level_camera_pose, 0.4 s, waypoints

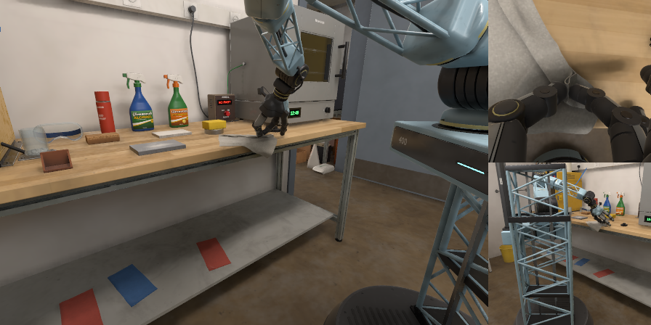R 77 172 966, -29 82 50, 78 -10 61, 0, tips 0 -15 175, 30 94 176, 0 8 176, -30 95 177. Camera 1053, 0 30 95, 100 0 0
R519543491471582550578490561000t500500500i500500500m500500500r500500500

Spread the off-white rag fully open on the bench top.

R517540497475587543576490564000t500509496i500501500m500490496
